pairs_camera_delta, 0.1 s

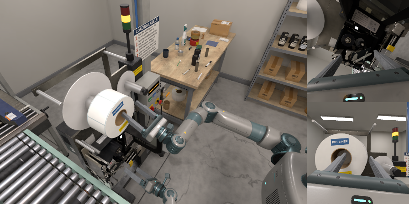R -103 33 855, -78 -60 15, 52 -51 69, 91. L -120 399 1068, -79 -36 49, 39 30 87, 128. Base. Camera 2043, 0 -73 -69

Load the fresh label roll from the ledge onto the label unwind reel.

R: position x=+7 y=+24 z=-27 rotation rx=-4.5 ry=+3.5 rz=-4.4 grip=+37 | L: position x=+0 y=+0 z=+0 rotation rx=-0.1 ry=+0.0 rz=+0.0 | base forward=+0 left=+0 turn_left=+0.0
